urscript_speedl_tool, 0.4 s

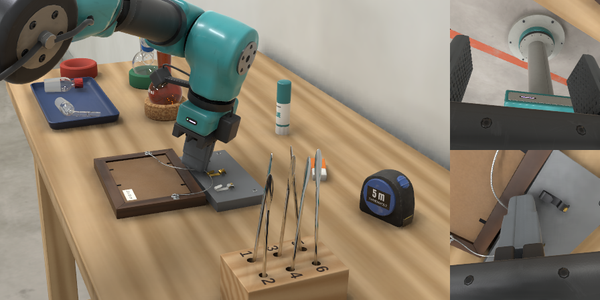R -42 464 1028, -23 97 12, 47 0 88, 0. L -291 236 1140, 0 100 0, 66 0 -75, 94. Camera 1349, 0 40 92, 100 -1 0

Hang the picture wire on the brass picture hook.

speedl(in_tool([0.003, -0.001, -0.006, 0.00, 0.00, 0.00]), a=5) # right
rq_move(220) # right
speedl(in_tool([0.000, 0.000, 0.000, 0.00, 0.00, 0.00]), a=5) # left
rq_move(0) # left
